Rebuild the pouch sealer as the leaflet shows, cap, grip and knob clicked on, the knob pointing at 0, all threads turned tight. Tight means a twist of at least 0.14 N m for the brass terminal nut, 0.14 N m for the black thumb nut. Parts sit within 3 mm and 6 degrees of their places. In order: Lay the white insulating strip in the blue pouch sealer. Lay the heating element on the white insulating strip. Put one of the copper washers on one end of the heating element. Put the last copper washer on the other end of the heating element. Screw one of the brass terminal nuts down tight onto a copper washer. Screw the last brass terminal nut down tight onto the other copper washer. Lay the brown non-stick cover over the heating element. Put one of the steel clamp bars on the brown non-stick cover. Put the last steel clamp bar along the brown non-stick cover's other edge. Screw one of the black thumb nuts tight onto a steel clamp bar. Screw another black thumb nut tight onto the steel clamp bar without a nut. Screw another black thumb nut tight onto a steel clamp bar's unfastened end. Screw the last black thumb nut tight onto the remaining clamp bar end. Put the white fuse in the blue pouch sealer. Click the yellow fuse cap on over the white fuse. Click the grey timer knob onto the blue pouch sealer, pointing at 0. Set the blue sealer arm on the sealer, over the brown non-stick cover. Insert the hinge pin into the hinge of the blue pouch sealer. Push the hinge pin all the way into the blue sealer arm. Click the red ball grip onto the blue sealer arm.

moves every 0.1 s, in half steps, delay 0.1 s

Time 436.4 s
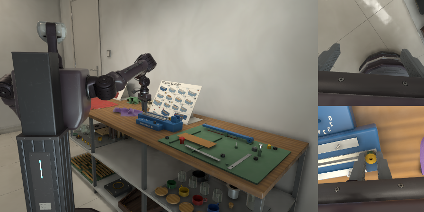C513 R473600629500600500462500592019e481509557 L324649620500600500600500506110e325605533

R494496499500602500500e492500506
R494496499501600502500
R494496499503600500500e495498504
R494496499502602499500
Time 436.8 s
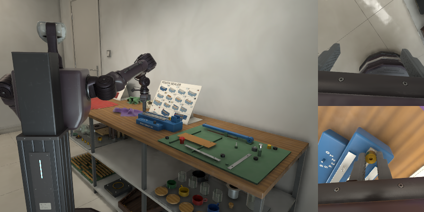C513 R473600629500600500528500596019e481509557 L324649620500600500600500506110e325605533

R494496499501602502500e493500508
R496496501501602502500
R496496501503600500500e496502505
R496496501503600500500e494498505
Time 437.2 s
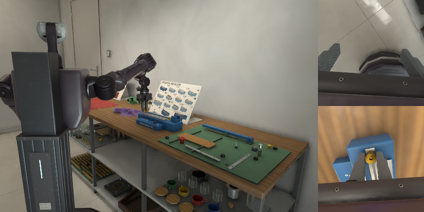C513 R473600629500600500587500549019e481509557 L324649620500600500600500506110e325605533

R496496501503602500500
R496496501502596499500e493500508
R496496501500560500500
R496496501501522502500
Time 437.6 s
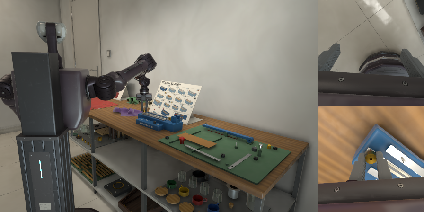C513 R473600629501600500598499482019e480509557 L324648620500600500600500506110e325605533

hold
hold
R497496500502500499510
R497496500502500499507
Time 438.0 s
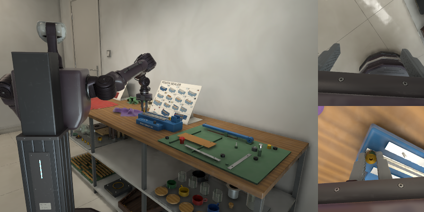C513 R473600629501600500597499478019e480509557 L324649620500600500600500506110e325605533

hold
hold
R496496501501500502500
hold
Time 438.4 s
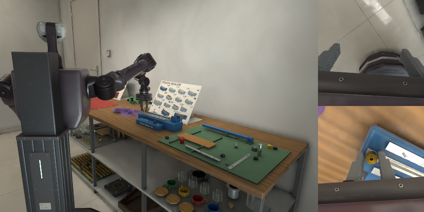C513 R473600630500600500597500477026e481509557 L323649620500600500600500506110e325605533

R500496497
R500480497
R499460496
R503444490
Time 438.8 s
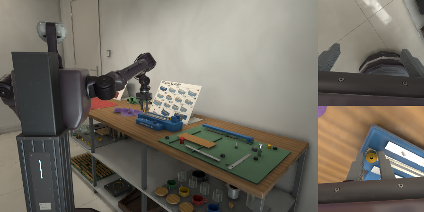C513 R473596630500600500597500477026e480507556 L324649620500600500600500506110e325605533

R512438479500496500500e491462481
R531450455500488500500e509462461
R549470432499484498500e532476442
R562488418499482498500e538482433
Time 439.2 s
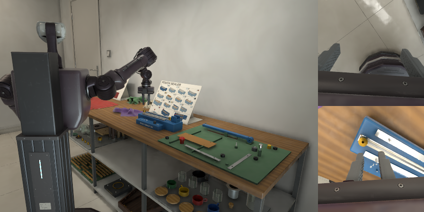C513 R480586621500600500599500485026e484500546 L323649620500600500600500506110e325605533

R563498417500480500500e533482429
R562500418500480500500e528488430
R559500418499480498500e523488434
R560500416499480498500e517488435
